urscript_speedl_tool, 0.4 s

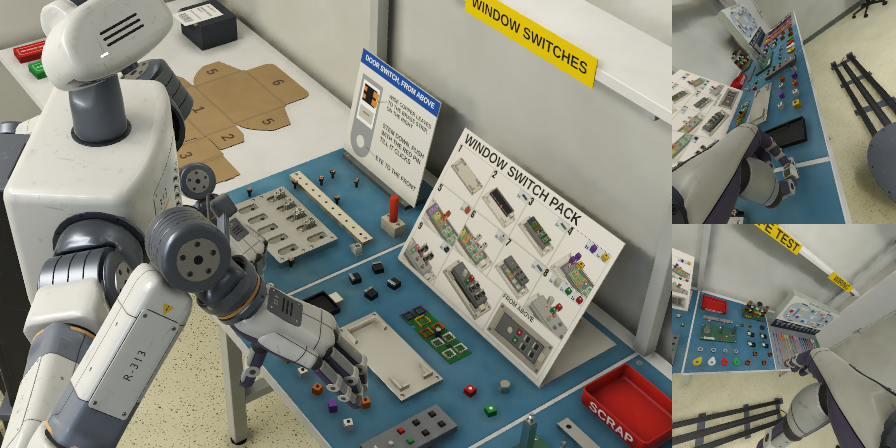R -37 847 782, 0 100 0, 100 0 -5, 96, tips 15 -12 123, 21 106 124, 4 106 125, -13 107 122, -28 104 102. L -174 1345 1481, 5 100 -3, -80 6 59, 7, tips 15 -32 124, 15 -64 125, 6 -44 71, -10 -40 62, -21 -39 56. Base. Camera 1392, 0 63 78, 100 0 0

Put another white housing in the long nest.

speedl(in_tool([0.000, 0.000, 0.000, 0.00, 0.00, 0.00]), a=5) # right
rq_move(0) # right
set_thumb([0.000, 0.000, 0.000]) # right
set_index([0.000, 0.000, 0.000]) # right
set_middle([0.000, 0.000, 0.000]) # right
set_ring([0.000, 0.000, 0.000]) # right
set_little([0.000, 0.000, 0.000]) # right
speedl(in_tool([-0.197, 0.005, -0.031, 0.01, 0.11, 1.59]), a=5) # left
rq_move(255) # left
set_thumb([0.000, 0.000, 0.000]) # left
set_index([0.000, 0.000, 0.000]) # left
set_middle([0.000, 0.000, -0.008]) # left
set_ring([0.000, -0.002, -0.002]) # left
set_little([0.000, -0.003, -0.003]) # left
set_base([0.000, 0.000, 0.000])
